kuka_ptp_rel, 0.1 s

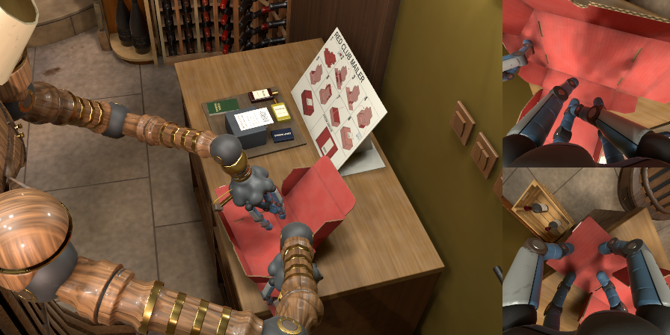R joints 42 82 -120 101 74 -62 -24, 624 -197 821, 0 1 -100, 1 100 1, 70, tips 0 -44 178, 45 0 178, 0 45 179, -46 1 179. L joints 45 40 -87 113 32 -87 23, 651 31 894, 34 -22 -91, -76 51 -41, 0, tips 0 -28 160, 33 -2 190, -1 -36 190, -35 2 191. Torso joints 411. Base. Camera 224 -901 2329, 24 59 -77, 93 -38 0

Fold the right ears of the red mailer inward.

R: GRIP(70.0)
L: PTP_REL {A1 0.48, A2 1.63, A3 0.26, A4 0.44, A5 2.93, A6 -0.81, A7 -3.53}
